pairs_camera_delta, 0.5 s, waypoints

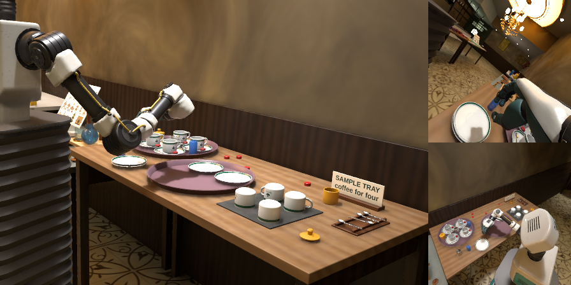R -283 -45 1829, -45 76 47, -68 -63 37, 18, tips 15 31 125, 23 64 125, 6 63 125, -10 40 66, -21 39 59. Base. Camera 1320, 5 -97 -22

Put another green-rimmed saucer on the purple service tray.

position x=-2 y=+114 z=+20 rotation rx=-0.4 ry=-0.1 rz=+0.1 grip=+1 thumb thumb_x=+0 thumb_y=+0 thumb_z=+0 ring ring_x=+0 ring_y=+0 ring_z=+0 little little_x=+0 little_y=+0 little_z=+0 | base forward=+0 left=+0 turn_left=+0.0
